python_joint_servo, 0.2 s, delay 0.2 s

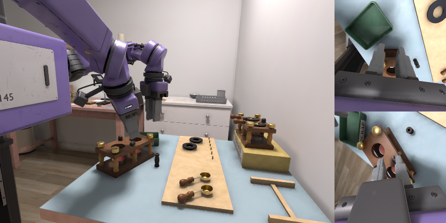R joints 121 26 64 121 -61 -47 64, 381 53 110, 8 44 -89, 60 -74 -32, 22. L joints 120 58 65 124 -46 -98 -35, 410 198 117, 0 0 -100, 80 -61 0, 25. Torso joints 671. Base. Camera 535 -414 263, -12 97 -20, 99 13 2
right.servo_j([2.111, 0.451, 1.124, 2.116, -1.072, -0.828, 1.115])
right.gripper.move(0.022)
left.servo_j([2.100, 1.014, 1.126, 2.171, -0.809, -1.719, -0.616])
left.gripper.move(0.025)
torso.move(0.671)
base.move(0.000, 0.000, 0.000)

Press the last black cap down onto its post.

right.servo_j([1.985, 0.602, 1.149, 2.205, -1.325, -0.665, 0.807])
left.servo_j([2.098, 1.014, 1.125, 2.172, -0.811, -1.718, -0.616])
